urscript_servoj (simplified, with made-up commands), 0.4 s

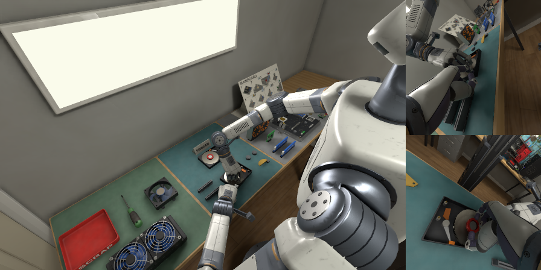R joints 53 28 -88 77 96 -82 -114, 401 -113 18, 0 0 -100, -94 35 0, 19, tips 16 23 106, 17 70 107, 6 44 70, -10 40 62, -21 39 56. L joints 28 39 -81 104 36 -21 -7, 359 -1 10, 16 -23 -96, -25 93 -27, 0, tips 33 -78 95, 29 -110 121, 5 -41 64, -10 -38 59, -22 -37 55. Torso joints 840. Base. Camera 160 446 837, 45 -60 -66, -82 -57 -4
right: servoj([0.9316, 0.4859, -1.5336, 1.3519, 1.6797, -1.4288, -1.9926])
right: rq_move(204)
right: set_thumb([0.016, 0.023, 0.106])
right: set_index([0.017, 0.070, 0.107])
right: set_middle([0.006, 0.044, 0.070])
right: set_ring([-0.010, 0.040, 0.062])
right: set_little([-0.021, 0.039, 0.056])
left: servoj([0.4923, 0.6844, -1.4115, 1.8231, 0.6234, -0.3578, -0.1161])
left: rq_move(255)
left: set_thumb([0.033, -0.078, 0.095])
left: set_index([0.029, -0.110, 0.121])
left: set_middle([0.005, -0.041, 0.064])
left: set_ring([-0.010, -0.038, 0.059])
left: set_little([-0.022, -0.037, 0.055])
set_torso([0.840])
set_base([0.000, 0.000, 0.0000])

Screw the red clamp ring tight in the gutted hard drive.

right: servoj([0.7639, 0.7441, -1.4056, 1.6119, 1.5955, -0.8835, -1.2269])
right: rq_move(243)
right: set_thumb([0.018, 0.032, 0.103])
right: set_index([0.019, 0.058, 0.103])
right: set_middle([0.006, 0.044, 0.065])
right: set_ring([-0.010, 0.040, 0.058])
right: set_little([-0.021, 0.040, 0.053])
left: servoj([0.4965, 0.6805, -1.4158, 1.8161, 0.6224, -0.3782, -0.1171])
left: set_thumb([0.033, -0.079, 0.095])
left: set_index([0.029, -0.100, 0.125])
left: set_middle([0.005, -0.040, 0.065])
set_base([0.000, 0.000, 0.0001])
